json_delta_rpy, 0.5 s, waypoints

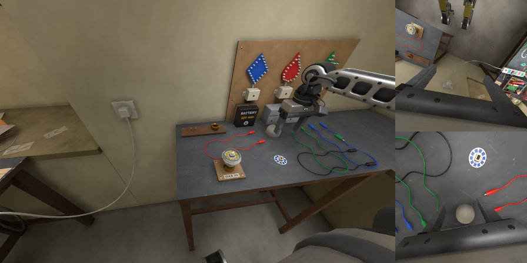R 378 -497 915, 0 0 -100, 19 98 0, 74. L 382 131 1285, 0 0 -100, 0 100 0, 110. Base. Head -20 40. Camera 120 -29 1242, 72 -26 -64, -34 -94 0

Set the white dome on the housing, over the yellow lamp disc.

{"right": {"position": {"x": 50.2, "y": -7.8, "z": -16.8}}, "left": {"position": {"x": -0.3, "y": 0.0, "z": -0.2}}, "head": {"pan": 0.1, "tilt": 0.0}}
